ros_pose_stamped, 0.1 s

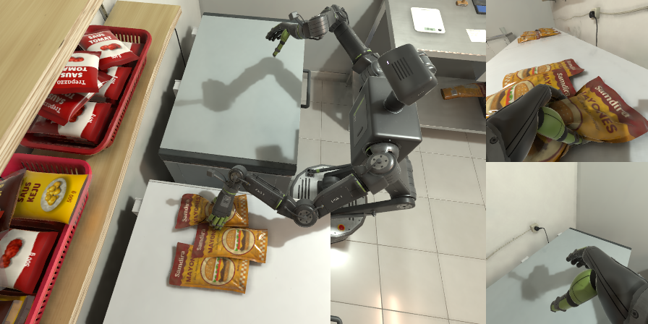R 481 -276 351, 59 22 -78, 35 -94 0, 88, tips 15 -5 125, 21 98 125, 4 98 125, -12 99 122, -28 99 105. L 651 382 25, 46 8 -89, 1 -100 -8, 62, tips 16 -2 127, 21 -75 125, 5 -84 126, -12 -104 121, -29 -109 99. Camera 457 716 1177, 7 -46 -89, -99 -14 -1
right_pose: {position: {x: 0.4813, y: -0.2756, z: 0.3506}, orientation: {x: -0.929, y: -0.165, z: -0.326, w: 0.059}}
right_gripper: {position: 0.0879}
right_thumb: {thumb_x: 0.0150, thumb_y: -0.0047, thumb_z: 0.1249}
right_index: {index_x: 0.0210, index_y: 0.0981, index_z: 0.1254}
right_middle: {middle_x: 0.0040, middle_y: 0.0983, middle_z: 0.1253}
right_ring: {ring_x: -0.0124, ring_y: 0.0988, ring_z: 0.1217}
right_little: {little_x: -0.0282, little_y: 0.0991, little_z: 0.1051}
left_pose: {position: {x: 0.6511, y: 0.3825, z: 0.0250}, orientation: {x: -0.971, y: 0.007, z: -0.234, w: 0.042}}
left_gripper: {position: 0.0624}
left_thumb: {thumb_x: 0.0164, thumb_y: -0.0022, thumb_z: 0.1265}
left_index: {index_x: 0.0214, index_y: -0.0750, index_z: 0.1254}
left_middle: {middle_x: 0.0048, middle_y: -0.0842, middle_z: 0.1257}
left_ring: {ring_x: -0.0123, ring_y: -0.1043, ring_z: 0.1212}
left_little: {little_x: -0.0286, little_y: -0.1095, little_z: 0.0988}

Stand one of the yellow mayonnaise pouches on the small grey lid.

right_pose: {position: {x: 0.4818, y: -0.2754, z: 0.3504}, orientation: {x: -0.929, y: -0.165, z: -0.326, w: 0.059}}
right_gripper: {position: 0.0885}
right_thumb: {thumb_x: 0.0152, thumb_y: -0.0050, thumb_z: 0.1248}
right_index: {index_x: 0.0215, index_y: 0.0988, index_z: 0.1256}
right_middle: {middle_x: 0.0040, middle_y: 0.0980, middle_z: 0.1253}
right_ring: {ring_x: -0.0125, ring_y: 0.0986, ring_z: 0.1217}
right_little: {little_x: -0.0282, little_y: 0.1000, little_z: 0.1050}
left_pose: {position: {x: 0.6524, y: 0.3799, z: 0.0214}, orientation: {x: -0.971, y: 0.008, z: -0.235, w: 0.034}}
left_gripper: {position: 0.0471}
left_thumb: {thumb_x: 0.0165, thumb_y: -0.0308, thumb_z: 0.1267}
left_index: {index_x: 0.0206, index_y: -0.0551, index_z: 0.1204}
left_middle: {middle_x: 0.0047, middle_y: -0.0709, middle_z: 0.1234}
left_ring: {ring_x: -0.0125, ring_y: -0.0991, ring_z: 0.1224}
left_little: {little_x: -0.0286, little_y: -0.1041, little_z: 0.1024}
